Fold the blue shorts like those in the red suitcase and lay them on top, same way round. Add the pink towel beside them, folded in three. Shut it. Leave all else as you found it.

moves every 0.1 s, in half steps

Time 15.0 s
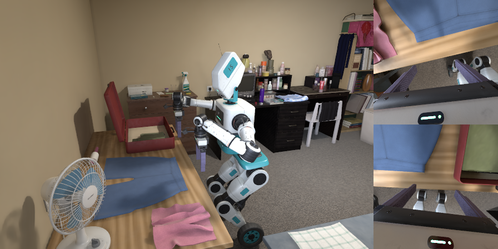C519 R482655634500600500487500599128e494614703 L516667541500600500487500599128e576632509

hold
R493498509
R483494522499498502500e503480526
R472490540498498506500e508462546
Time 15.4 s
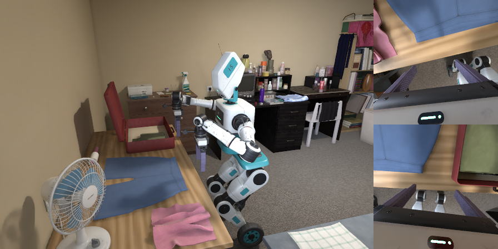C519 R479654637499600500486500599128e494612705 L516667541500600500487500599128e576632509

R462488554498498506500e511460555
R455486562498496506500e516460561
R453484563500496508500e519460557
R455484564500498508500e518472553
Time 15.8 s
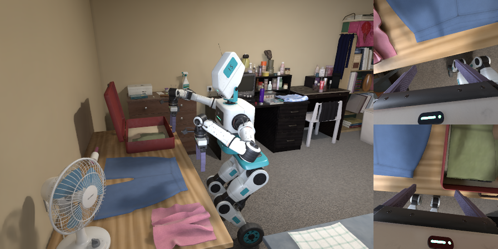C519 R469651650493600499484500599128e497603718 L516667541500600500487500599128e576632509

R453484563498498508500e515490550
R453484563498496506500e513498543
R453484563500496506500
R453484562500498508500
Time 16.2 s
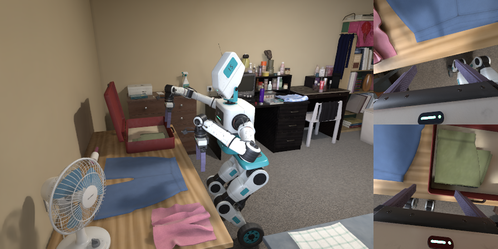C519 R459647665488599497481501598128e500602729 L516667541500600500487500599128e576632509

R455484562500498508500
R453484563500496508500
R453484563500496508500
R453484563500498508500
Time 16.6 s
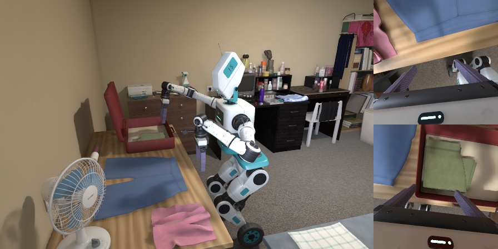C519 R448644679483598496478500598128e503603736 L516667541500600500487500599128e576632509

R455486562498498508500
R460488553498498506500
R469490541501498504500
R483494524501498504500
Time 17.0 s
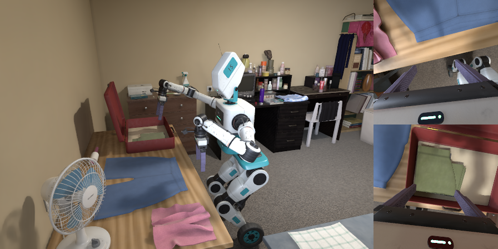C519 R440641689479598495477500597128e505603740 L516667541500600500487500599128e576632509

R493498510
hold
hold
hold
B500500502
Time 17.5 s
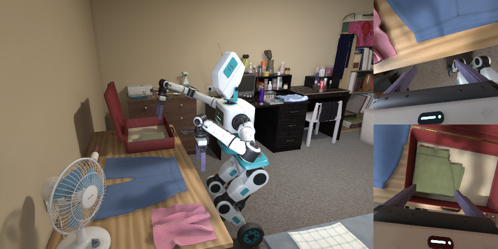C519 R440641690478597494476500597128e505604741 L516667541500600500487500599128e576632509

B500500508
B501500517
B502500526
R501500498 L501500498 B502500534
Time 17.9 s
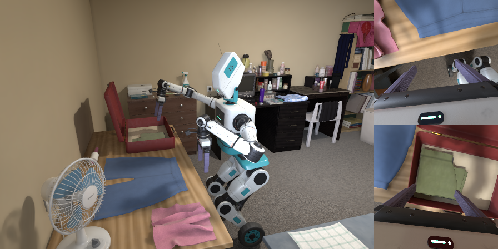C519 R437641682478597493472500596128e501604737 L521667538500600500482500598128e582632509

B502500541
R501498498 B502500548
R499500498 B503500555
B503500561
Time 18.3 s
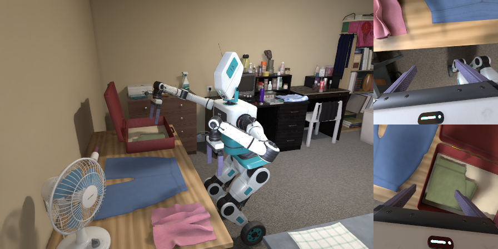C519 R433641659480597490458500591128e487603722 L537667528500600500468500595128e601632508

R501500498 L502500499 B504500566
B504501570
B504501574
R501500498 B504500577
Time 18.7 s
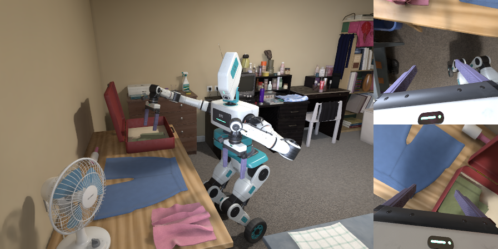C519 R432641624482597486439500580128e472603697 L562667519500600500448500585128e630631514

B504500579
B504500580
B504500580
B504500579
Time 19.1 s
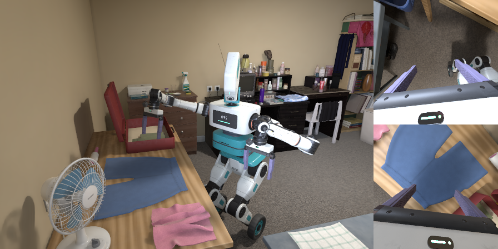C519 R441641585486597482422500562128e461603666 L593667515500600500428500570128e660631527

B504501577
B504501575
B504500572
B503500567
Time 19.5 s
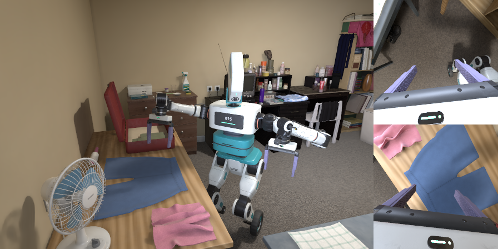C519 R458641551491597480409500542128e459603634 L622667519500600500414500551128e684631546

B503500562
B503500556
R498500501 B503500550
R498500501 L498500499 B502500543
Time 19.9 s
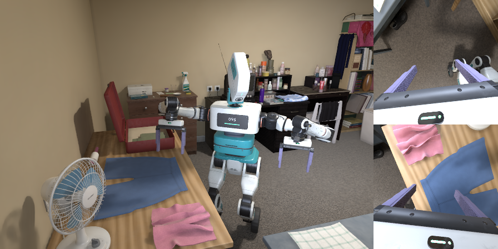C519 R476641529494597478403500525128e462603611 L643667526500600500406500535128e700631564

B502500535
B502500527
L498500499 B501500519
R498500501 B500500511
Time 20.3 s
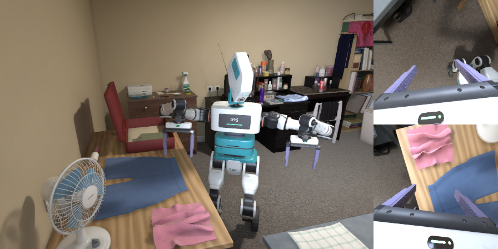C519 R486641519496597478401500517128e465603600 L653667531500600500404500527128e706632573

R497500503 B502500504
L498500499 B511500500
B525500500
B539500500
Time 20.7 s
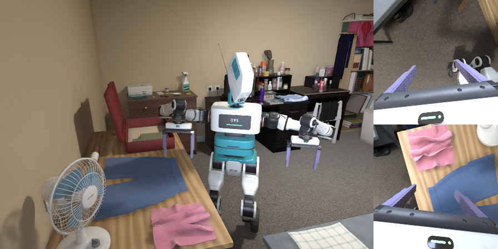C519 R485641514496597477401500516128e464604594 L652666527500600500403500526128e705632569

B550500501
B556500501
B557500501
B555500500
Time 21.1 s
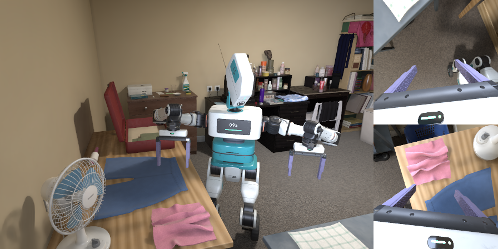C519 R479641491497597478401500516128e457604571 L646667504500600500403500526128e698632546

B548500500
B538500500
B526500501
B512500500
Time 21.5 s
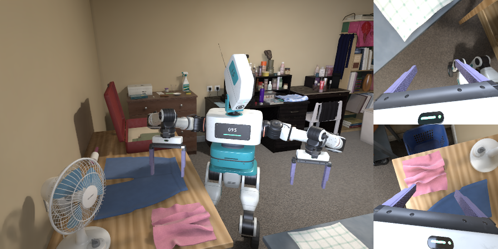C519 R475641473497597478401500516128e453604554 L641667486500600500403500526128e694632529

B502500496
B499500489
B500500479
B503500470
